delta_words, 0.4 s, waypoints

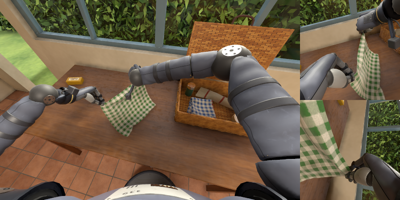R -53 458 527, 43 71 56, -78 -2 63, 0, tips 17 50 124, 23 59 127, 4 45 124, -12 47 122, -28 49 109. L -239 458 339, 43 90 -5, -15 1 -99, 0, tips 15 -44 124, 19 -52 126, 4 -47 125, -13 -47 121, -27 -50 110. Base. Head 0 52. Camera 685, 0 79 62, 100 0 0

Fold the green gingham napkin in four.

R left 17 down 14 away 17 tipaway 1 tipleft 1t501519492i497481494m501496498l500500500 L left 17 down 14 away 17 tipaway 1 tipleft 1t502480491i500515494m501506497r500500500 B500500500
